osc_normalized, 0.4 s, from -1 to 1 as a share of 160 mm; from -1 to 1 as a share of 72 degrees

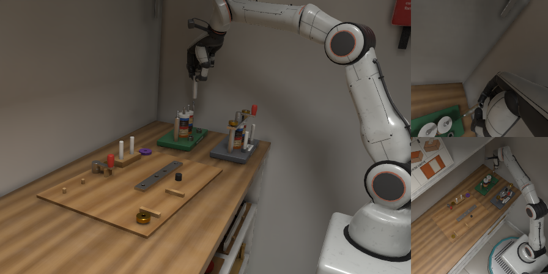R 743 -227 1062, 0 0 -100, 79 -62 0, 3, tips 25 48 154, 26 82 157, 9 64 90, -15 60 80, -31 59 72. Base. Camera 168 930 1276, 39 -87 -31, -90 -43 9

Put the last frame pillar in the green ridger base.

[-0.002, -0.008, -0.071, 0.000, -0.022, -0.007, 1.00, 0.000, 0.000, 0.000, 0.000, 0.000, 0.000, 0.000, 0.000, 0.000, 0.000, 0.000, 0.000, 0.000, 0.000, 0.000, 0.000, 0.000, 0.000]
